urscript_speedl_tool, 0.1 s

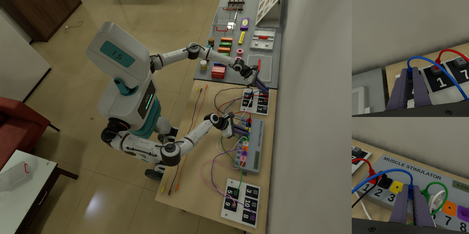R 231 1056 493, 76 65 -3, -4 0 -100, 11. L 416 1077 796, 68 64 -36, -46 -1 -89, 11. Base. Camera 1129, -15 85 51, 99 17 0

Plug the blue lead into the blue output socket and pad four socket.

speedl(in_tool([-0.004, -0.004, 0.002, 0.03, -0.04, 0.00]), a=5) # right
rq_move(204) # right
speedl(in_tool([-0.001, 0.000, 0.005, 0.03, -0.02, 0.04]), a=5) # left
rq_move(204) # left
set_base([0.000, 0.000, 0.00])
